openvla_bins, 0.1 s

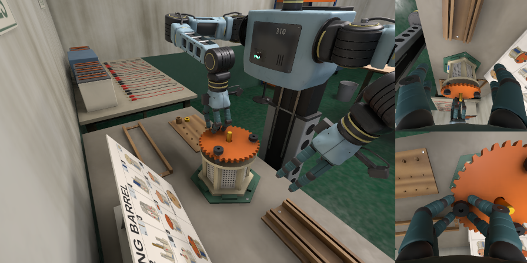R 63 -19 687, 1 84 54, 40 49 -77, 22, tips 19 -19 131, 19 19 131, -19 19 131, -19 -19 131. L 246 82 468, -26 59 76, -76 35 -54, 112, tips 19 66 131, 19 -66 131, -19 -66 131, -19 66 131. Base. Camera 538, -1 -84 -54

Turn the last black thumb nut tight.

128 128 128 128 128 128 51 128 128 128 128 128 128 128 128 128 128 128 128 128 128 128 128 128 128 255 128 128 128 128 128 128 128 128 128 128 128 128 128 128 128
